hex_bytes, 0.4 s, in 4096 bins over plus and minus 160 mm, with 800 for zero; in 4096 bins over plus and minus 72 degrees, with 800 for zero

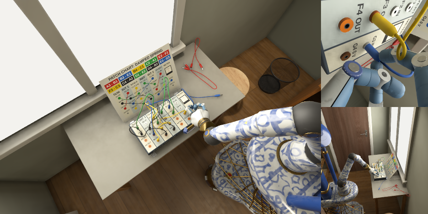R 176 918 360, -16 66 73, -15 -75 65, 22, tips 0 28 102, 9 11 142, -11 10 143. Base. Camera 995, 1 93 37, 100 -1 0

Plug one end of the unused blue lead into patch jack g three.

800800800800800800C538008008008087E681E7F97F6821800800800
